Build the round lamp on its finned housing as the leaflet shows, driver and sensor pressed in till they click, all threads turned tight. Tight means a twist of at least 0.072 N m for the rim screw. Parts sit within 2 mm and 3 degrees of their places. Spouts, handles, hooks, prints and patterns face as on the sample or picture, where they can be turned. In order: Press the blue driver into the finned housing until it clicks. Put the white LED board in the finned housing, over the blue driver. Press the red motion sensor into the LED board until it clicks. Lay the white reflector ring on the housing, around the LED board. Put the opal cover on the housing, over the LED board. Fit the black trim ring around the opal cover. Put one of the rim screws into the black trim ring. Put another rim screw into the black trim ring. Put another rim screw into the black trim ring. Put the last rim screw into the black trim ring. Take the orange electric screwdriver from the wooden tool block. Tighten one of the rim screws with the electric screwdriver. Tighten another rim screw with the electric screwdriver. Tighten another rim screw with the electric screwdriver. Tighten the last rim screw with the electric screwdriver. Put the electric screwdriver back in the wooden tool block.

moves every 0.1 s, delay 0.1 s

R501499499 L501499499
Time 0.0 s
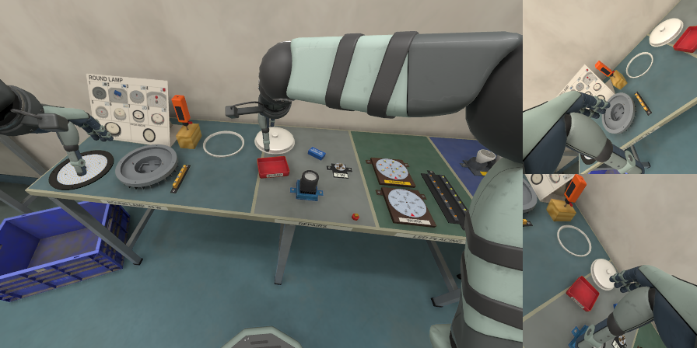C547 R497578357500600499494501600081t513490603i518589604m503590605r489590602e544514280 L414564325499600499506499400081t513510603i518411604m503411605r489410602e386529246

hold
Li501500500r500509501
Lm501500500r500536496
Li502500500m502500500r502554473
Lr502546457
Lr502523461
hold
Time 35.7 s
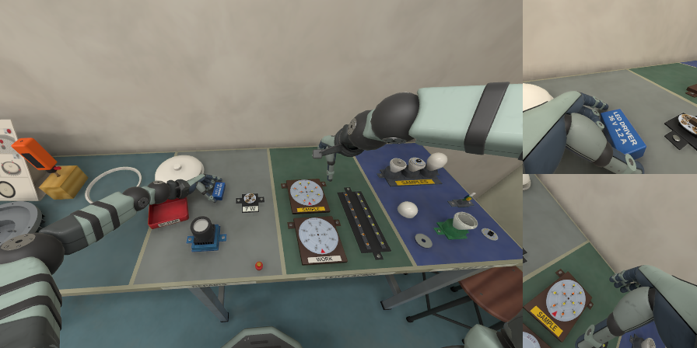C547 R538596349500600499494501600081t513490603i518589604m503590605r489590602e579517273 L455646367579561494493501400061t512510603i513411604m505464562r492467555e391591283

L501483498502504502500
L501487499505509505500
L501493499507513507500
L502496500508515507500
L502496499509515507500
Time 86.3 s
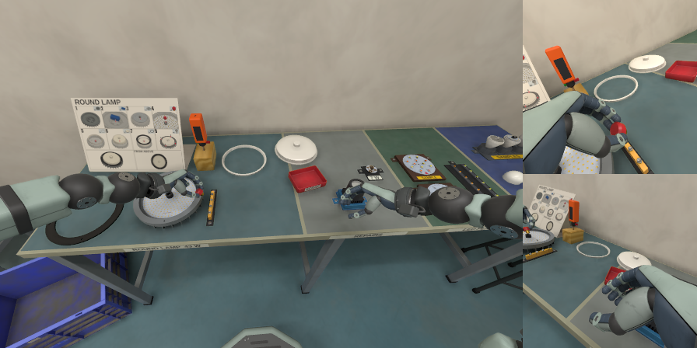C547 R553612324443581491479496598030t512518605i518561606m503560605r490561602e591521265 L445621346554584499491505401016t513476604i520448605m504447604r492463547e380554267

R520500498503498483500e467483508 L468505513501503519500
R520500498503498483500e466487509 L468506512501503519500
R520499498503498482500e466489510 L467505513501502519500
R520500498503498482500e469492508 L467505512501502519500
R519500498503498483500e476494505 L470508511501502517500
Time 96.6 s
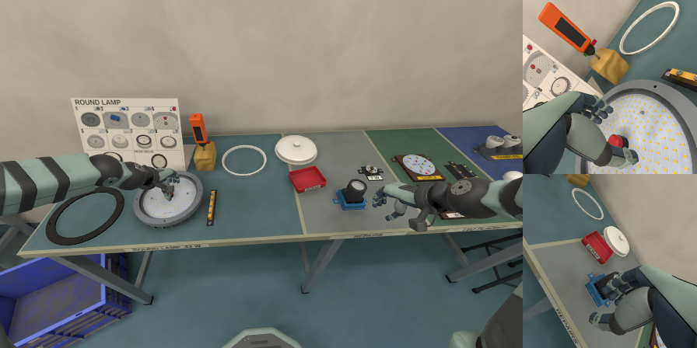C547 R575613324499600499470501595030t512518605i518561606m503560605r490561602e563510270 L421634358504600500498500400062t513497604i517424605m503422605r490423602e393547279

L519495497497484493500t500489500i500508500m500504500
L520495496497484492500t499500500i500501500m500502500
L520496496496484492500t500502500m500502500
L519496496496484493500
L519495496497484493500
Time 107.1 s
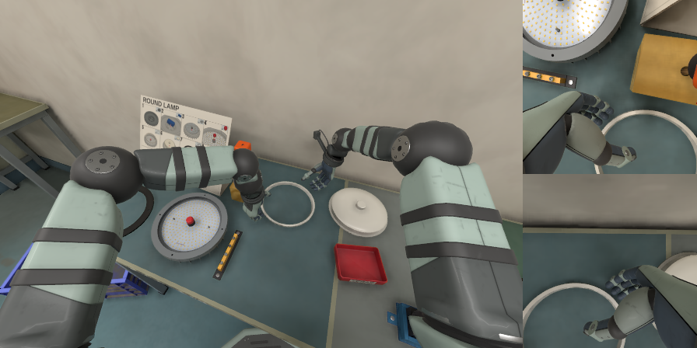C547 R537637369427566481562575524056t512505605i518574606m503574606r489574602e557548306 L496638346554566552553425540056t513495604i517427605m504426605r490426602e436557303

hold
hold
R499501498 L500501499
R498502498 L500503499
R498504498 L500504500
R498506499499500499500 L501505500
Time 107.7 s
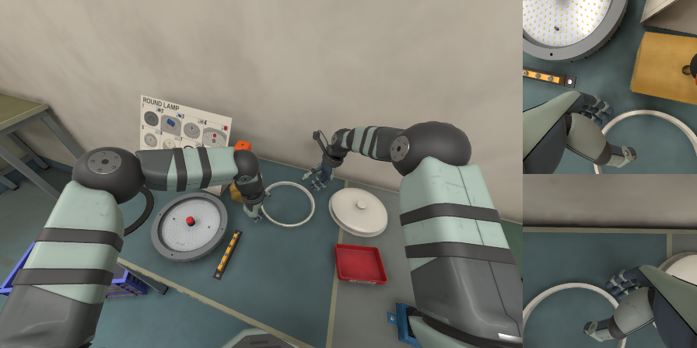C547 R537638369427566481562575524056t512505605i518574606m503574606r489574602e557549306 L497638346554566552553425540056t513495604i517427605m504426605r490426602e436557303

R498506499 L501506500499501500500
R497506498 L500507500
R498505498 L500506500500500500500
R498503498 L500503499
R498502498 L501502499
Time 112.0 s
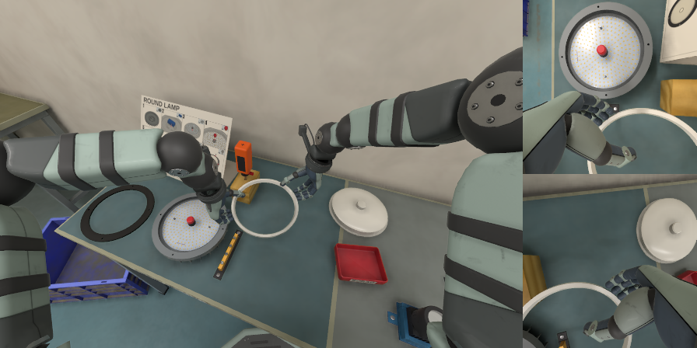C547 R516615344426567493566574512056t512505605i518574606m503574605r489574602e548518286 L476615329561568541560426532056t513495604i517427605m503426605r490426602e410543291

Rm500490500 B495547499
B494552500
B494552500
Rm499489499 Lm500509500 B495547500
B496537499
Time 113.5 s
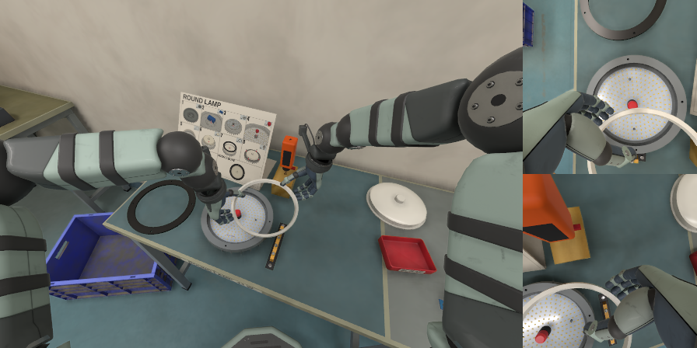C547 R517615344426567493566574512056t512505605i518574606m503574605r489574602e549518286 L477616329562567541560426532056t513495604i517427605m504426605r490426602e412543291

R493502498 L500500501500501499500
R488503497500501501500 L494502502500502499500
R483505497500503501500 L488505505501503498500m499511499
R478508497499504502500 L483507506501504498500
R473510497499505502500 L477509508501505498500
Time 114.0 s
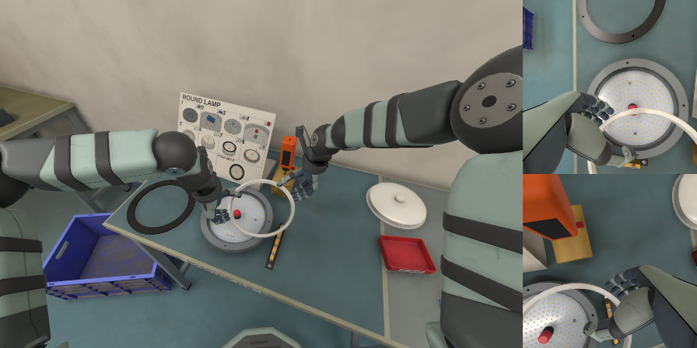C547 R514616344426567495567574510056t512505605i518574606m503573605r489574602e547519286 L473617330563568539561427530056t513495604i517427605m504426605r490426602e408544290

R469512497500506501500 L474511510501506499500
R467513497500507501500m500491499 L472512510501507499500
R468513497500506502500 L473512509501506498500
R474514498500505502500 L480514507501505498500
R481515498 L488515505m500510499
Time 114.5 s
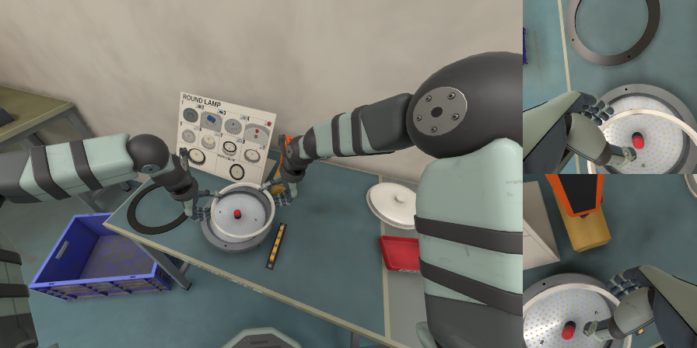C547 R500623343426567503567574503055t512505605i518574606m503572605r489574602e541523290 L458623335567567532563426523056t513495604i517427605m503427605r490426602e399549285

R489513498500501502500m500492499 L496512503
R494510498500501502500 L502509501500501499500
R496506498 L504505500
Rm500493499
Rm499493499 Lm500509499
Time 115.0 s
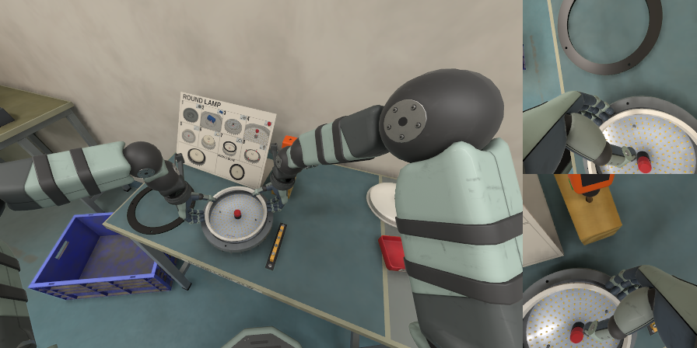C547 R496629343426567505567574500055t512505605i518574606m504573605r489574603e538527293 L454629336568567529564426522056t513495604i517427605m503427605r490426602e397552285

hold
hold
R497501499499500501500 L505500500500500499500
R498503499498500501500 L505502500499500499500m500508499
R498505499497499501500 L505504500498500499500
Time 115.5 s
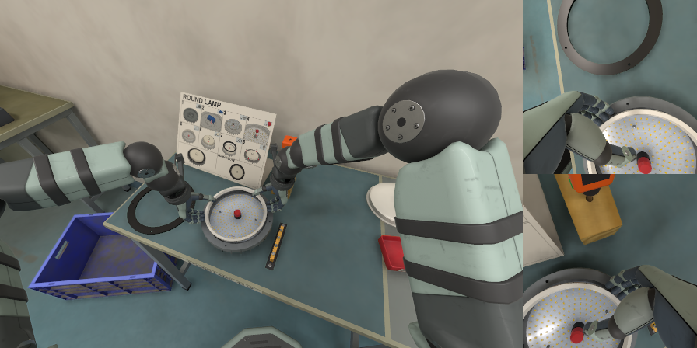C547 R496630343426567505567574500056t512505605i518574606m503573605r489574602e538527294 L454630337568568529564426522055t513495604i517427605m504427605r490426602e397552286

R498506499497499502500m500493500 L505505500497500499500m499507500
R498505499498500502500 L505504500m499507500
R498503499 L505503500
R498503498499500501500 L505502499500500498500m500507500
R497503498 L504502499
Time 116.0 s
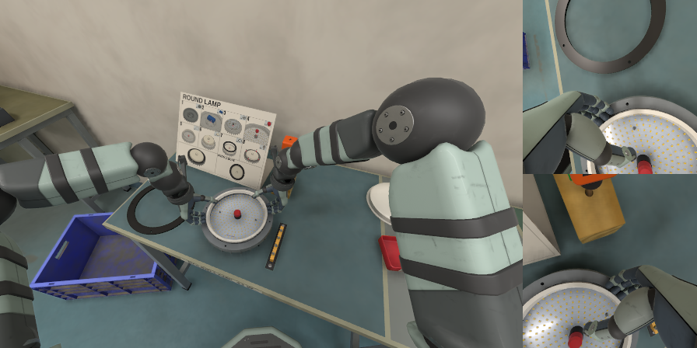C547 R496632343426567502567574497056t512505605i518574606m503574605r489574603e538530295 L454632337568569526564427524056t513495604i517427605m503427605r490426602e398553287

R498502498 L502501500
R499501498 L501501500
R500501499 L501500499
R501501499i499501499 L501500499m500505499
Rm500495500 L500500499m499503499
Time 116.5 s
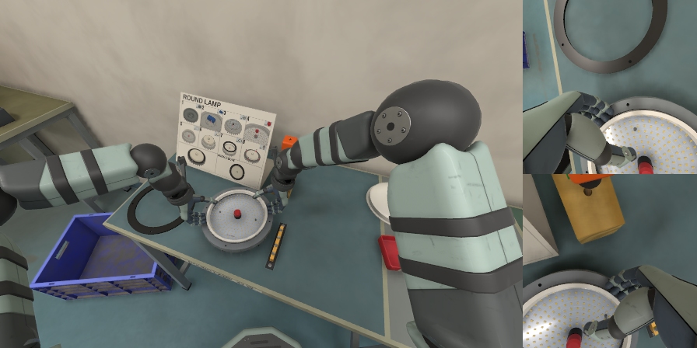C547 R496633344426567502567574497054t512505605i518572606m503572605r489574603e538530296 L454633337568568526564427525054t513495604i517428605m503429606r490426602e398554287

R501500499i500503499m500497500 Li501498500
Rm500498500 L500499499m500501500
R502499499m500499500 L499499499m501500500
R503498499i500503500m500501500 L498497499i501497500m500499500
R504496500m500503500 L498496498m500497500
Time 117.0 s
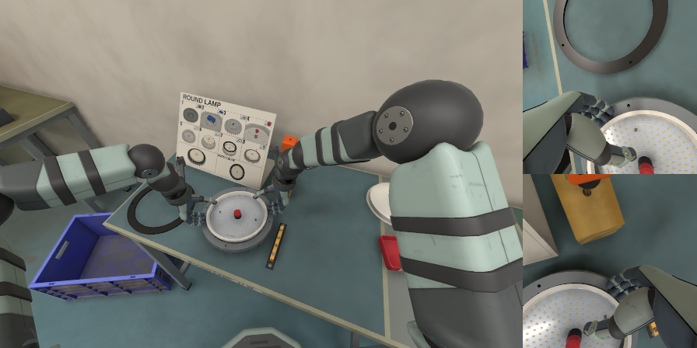C547 R497633344425566501566575497053t512505605i518573605m503569605r489574603e539530296 L453633337569568526563426524053t513495604i518427605m503431605r490426602e397554287

Rm500504500 L499497498i500499500m500496500
Ri500500501m500504500 Li499501500
Ri500499501
Ri500498500
hold
hold
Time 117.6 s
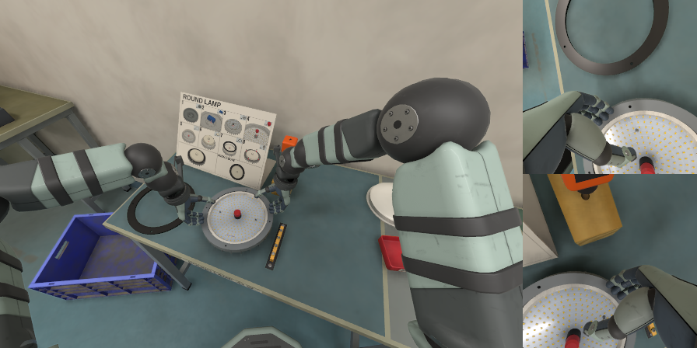C547 R498632344425566502566575497056t512505605i517573605m503574605r489574603e540530296 L453632336569568526563426524056t513495604i517426605m503427605r490426602e397554286

L501499499
R502500499 L502499499
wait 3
R508499499502497499500t501503500i500496500m500497500r500497500 L495496500e499503500
R516498500503493498500t501504500i500495500m500495500r500496500 L487492501
R524497501505489497500t500504500r500496500 L477486502
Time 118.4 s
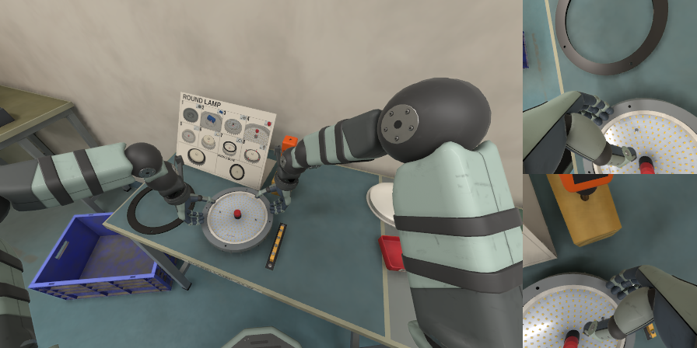C547 R499632344426567501567574499055t512505605i517573605m503573605r489573603e540529296 L452632337569568526563426524056t513495604i517426605m503427605r490426602e396554286

R530498502507486496500t500504500i500497500m500499500 L468480504
R533498502507484495500t501513499i500493500m500497500 L462476505
R535497502507484495500t500501500i500499500m500499500 L458474506
R535497503507484495500i500502500 L460475506e497485488
R535497503508484495500 L465478505e501482491
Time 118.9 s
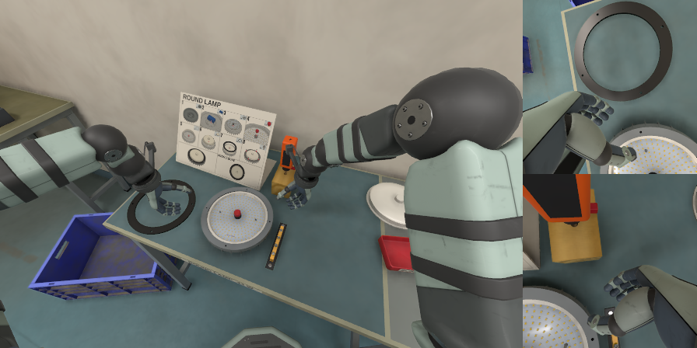C547 R515631345432573490569568525039t513515604i517565605m503568605r490570603e542526293 L434621340569567526563426524056t513495604i517426605m503427605r490426602e390550278

R535498502508484495500i500502500 L474483504e503485494
R535498502507484495500 L484489502
R536498502507483495500e505500500 L493494500
R535497502508483495500
R534497502508484495500
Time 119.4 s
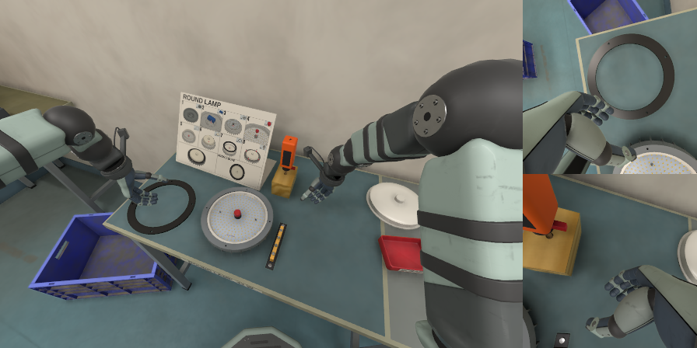C547 R534631347443580481562556554046t512510605i517568605m503568605r490570603e546524292 L421614342569568526563426525056t513495604i517426605m503427605r490426602e390544274

R535498502507484495500 L501500499
R534498502507484496500
R535498502507483495500
R535498501507483495500
R534498501508484495500
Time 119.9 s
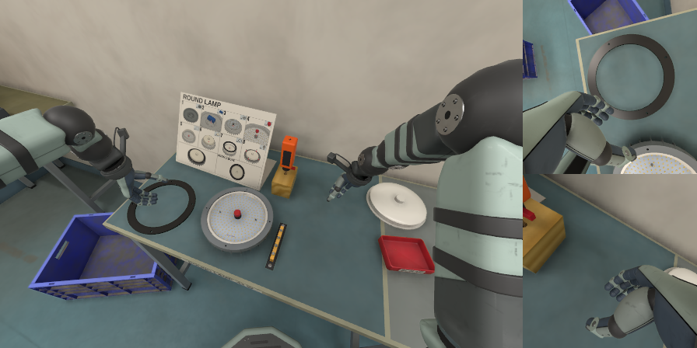C547 R553630349457588477546542578046t512510605i517569605m503568605r490570603e552524292 L421614342569568526563426525056t513495604i517426605m503427605r490426602e390544274

R534497501508484495500
R534497502507484495500
R534498502507484495500
R534498501508484495500
R534498501508484495500
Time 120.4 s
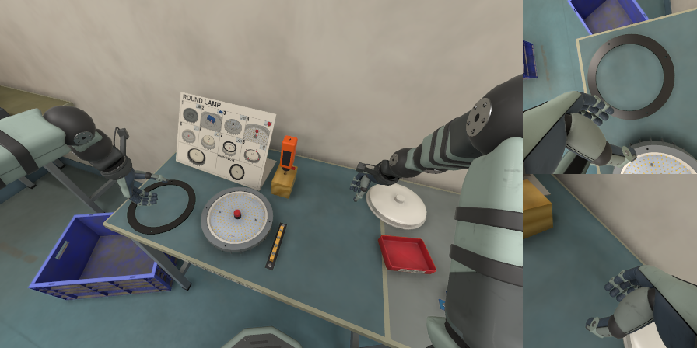C547 R572629350472594479522527594046t512510605i517568605m503568605r490570603e562526292 L421614342569568526563426525056t513495604i517426605m503427605r490426602e390544274

R534498501507484495500
R534498501507484495500
R534498501507484496500
R534498501508483496500
R534498501508483495500
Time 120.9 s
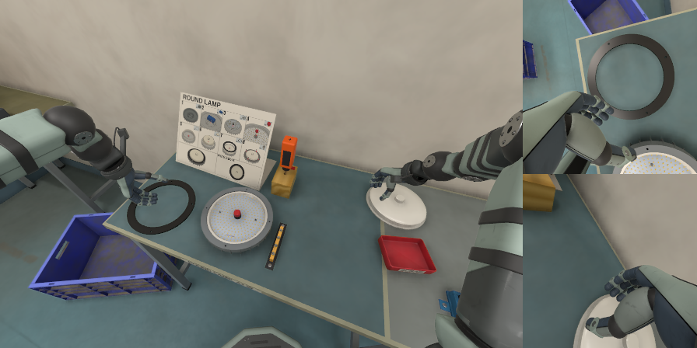C547 R589628351485598485497514599046t512510605i517569605m503568605r490570603e575531291 L421614342569568526563426525056t513495604i517426605m503427605r490426602e390544274

R534498500507484495500
R533498500507485495500
R531503501507486496500
R528508501506488496500
R518512500504493498500
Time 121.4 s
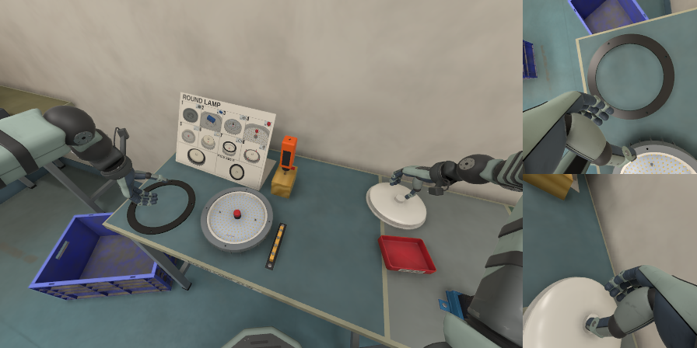C547 R610628353497600497465502594046t512510605i517568605m503568605r490570603e589540289 L421614342569568526563426525056t513495604i517426605m503427605r490426602e390544274

R506513499
R500508499
R499501499500500499500
hold
hold
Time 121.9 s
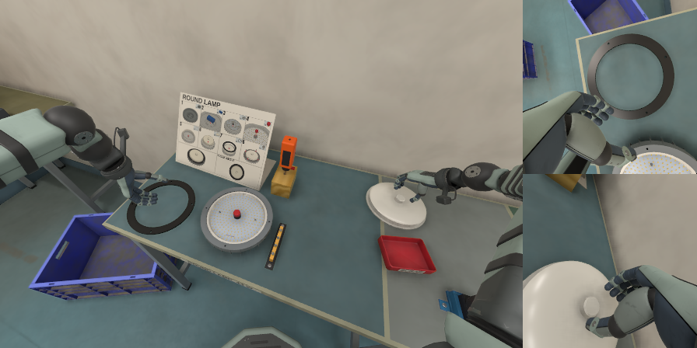C547 R615633353499600500459499591046t512510605i517568605m503568605r490570603e594547289 L421614342569568526563426525056t513495604i517426605m503427605r490426602e390544274

hold
hold
R498499499
hold
L498500499
R499499499
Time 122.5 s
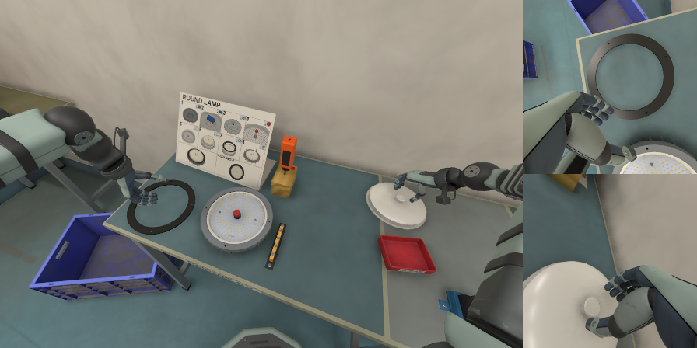C547 R614633353499600500459500591046t512510605i517568605m503568605r490570603e593547289 L421614342569568526563426525056t513495604i517426605m503427605r490426602e390544274

hold
L500499498
R499502499t500503500i500497500m500497500r500496500
R499509499t500505500m500499500
R500514499499500500500t500501500i500499500m500499500r500499500
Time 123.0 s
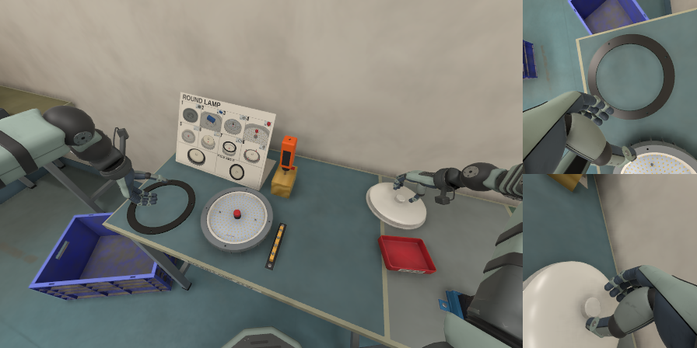C547 R614634354499600500459500591043t513511605i517567605m503567605r490568603e593547289 L421614342569568526563426525056t513495604i517426605m503427605r490426602e390544274

R500515499t500501500i500499500m500499500r500499500
R500511499t500505499i500497500m500497500
R499505499500499500500t500501500i500499500m500499500
Rt500505500i500497500m500498500
Rt500498500i500501500m500501500
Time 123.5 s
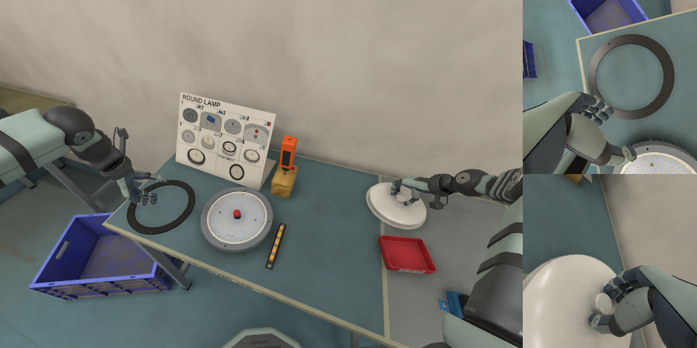C547 R614640353499600499458501591037t513515604i517565605m503565605r490566603e594552290 L421614342569568526563426525056t513495604i517426605m503427605r490426602e389544274

Rt500502500i500497500m500496500r500496500
Rt500504500i500496500m500495500r500494500
hold
Rt500504500i500496500m500495500r500494500
Rt500504500i500496500m500495500r500494500
Rt500499500i500496500m500495500r500494500
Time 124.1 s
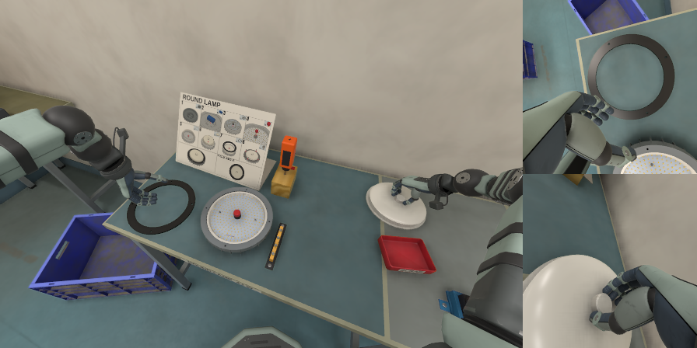C547 R614640353499600499458501591028t513519604i517560605m503560605r490560603e594552290 L421614342569568526563426525056t513495604i517426605m503427605r490426602e389544274

Rt500500499i501500500m500499500r500495499
Rt500505499i500499500m500499499
Rt501511498i500497499m500499499
Rt501513498i500495499m500498499
Ri500494499m500497499
Ri500493499m500495499r500499500
Rt500508498i499494499
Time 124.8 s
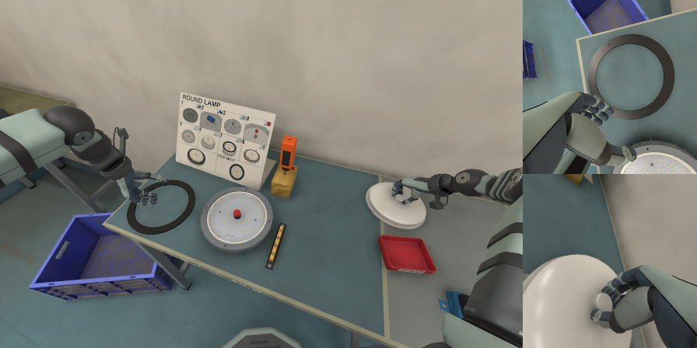C547 R614640353499600499458501591024t513521604i518558605m503558606r490552602e594552290 L421614342569568526563426525056t513495604i517426605m503427605r490426602e390544274

Rt500506499i499495499m500496499
hold
R500495499i500495499
R500490499t500508498
R498481499
R497473498
R488469495
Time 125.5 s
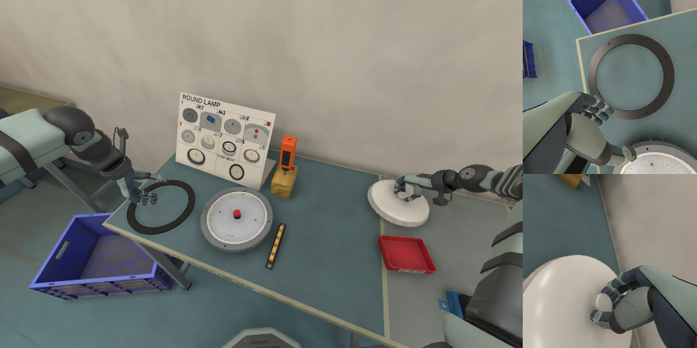C547 R614635353499600499458501591024t513521604i518558605m503558605r490552602e593549290 L421614342569568526563427525056t513495604i517426605m503427605r490426602e389544274

R473471489t500510498
R460474484t500511498i500494499m501496499
R455479481t500511497i500494498
R453482481
R453483481m500495498
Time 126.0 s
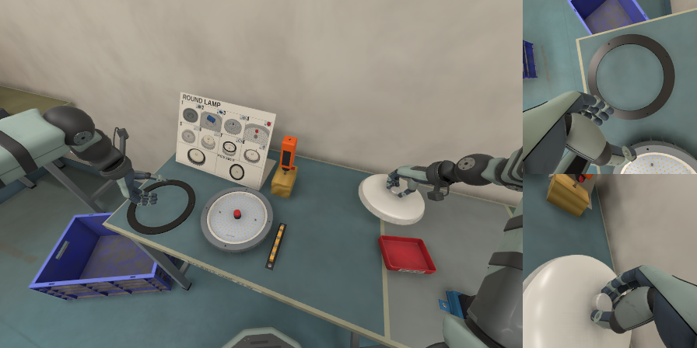C547 R597621347500600499458501591024t512521604i518558605m504558606r490552602e581530287 L421614342569568526563426525056t513495604i517426605m503427605r490426602e390544274

R452483480
R453483480e460477490
R456484482
R460486484
R468489487
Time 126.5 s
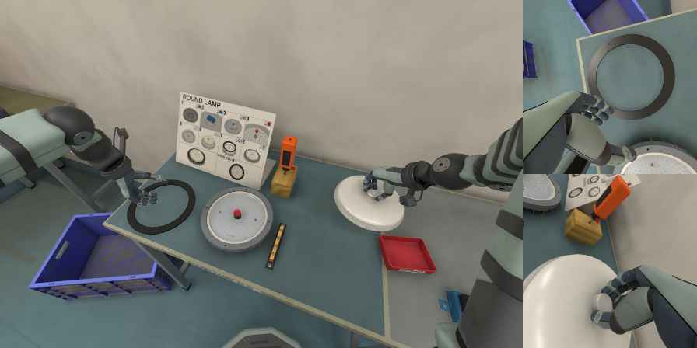C547 R572613337500600499458501591024t512521604i518557605m503558605r490552602e560516281 L421614342569568526563426525056t513495604i517426605m503427605r490426602e390544274

R479492490
R488495494
Rt502511498
hold
hold
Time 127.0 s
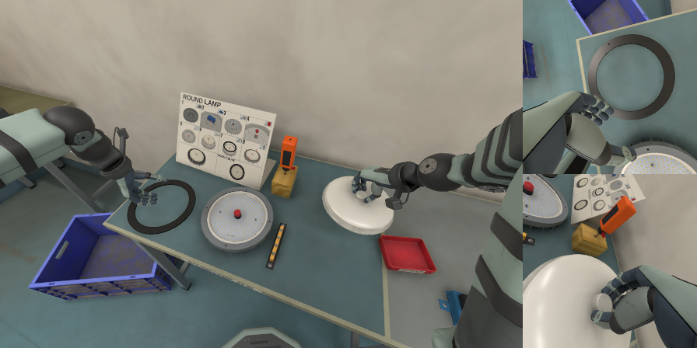C547 R564610334500600499458501591024t513521604i518557605m503558605r490552602e551512277 L421614342569568526563426525056t513495604i517426605m503427605r490426602e390544274

hold
hold
hold
R501499499
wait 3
B500506500
B501516500
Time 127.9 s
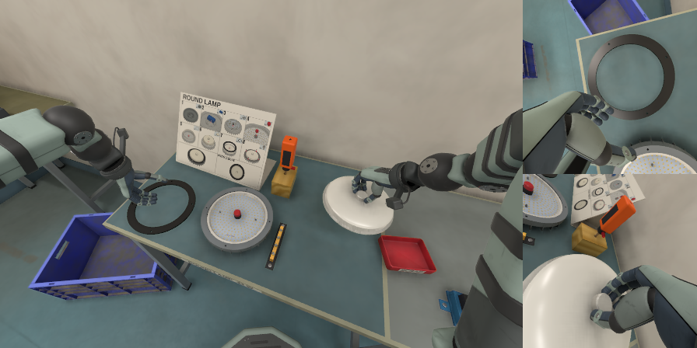C547 R564610334499600499458501591024t513521604i518558605m503558605r490552602e551512277 L421614342569568526563426525056t513495604i517426605m503427605r490426602e390544274

L498500499 B502528500
B503538500
B503547500
B503554500
B503557500
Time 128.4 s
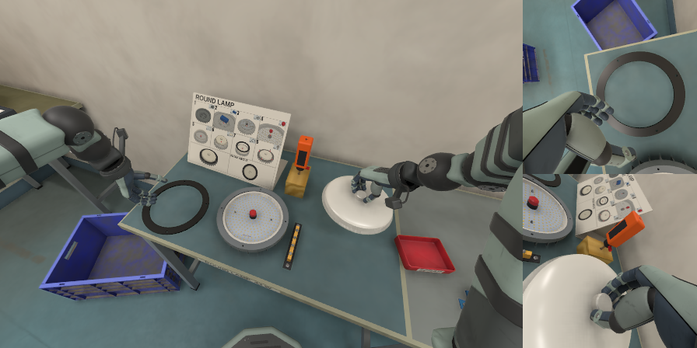C547 R563610334499600499458501591024t513521604i518558605m503558605r490552602e550512277 L420614342569568526563427525056t513495604i517426605m503427605r490426602e389544274

R502499498 B504559500
B504559500
B503556500
Rt500511497 B503552500
B503545500
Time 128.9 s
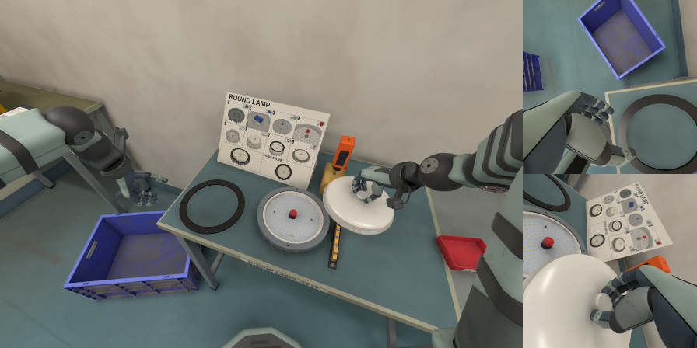C547 R564610334499600499458501591024t513521604i518558605m503558605r490552602e552512277 L421614342569568526563426525056t513495604i517426605m503427605r490426602e390544274

B502537500
B501526500
B501515500
hold
hold
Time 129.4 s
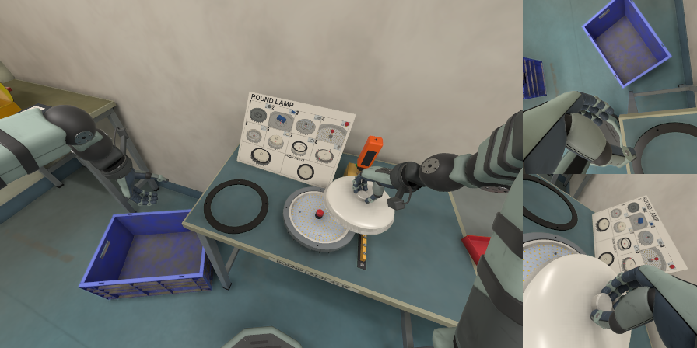C547 R565610334500600499458501591024t513521604i518558605m503558605r490552602e554512277 L422614342569567526563426525056t513495604i517426605m503427605r490426602e392544274

hold
hold
hold
hold
hold
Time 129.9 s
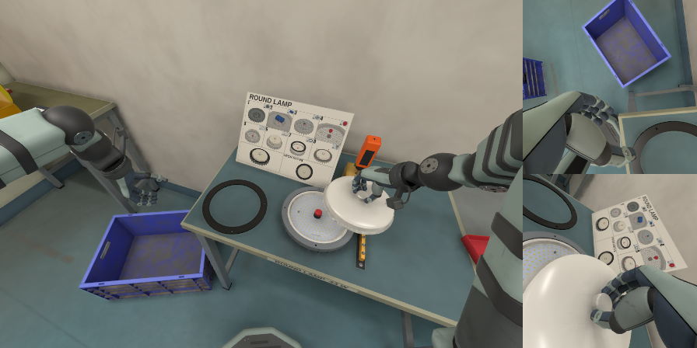C547 R564610334499600499458501591024t513521604i518558605m503558605r490552602e551512277 L421614342569568526563427525056t513495604i517426605m503427605r490426602e389544274

hold
hold
R495502500
R488505501
R479509502
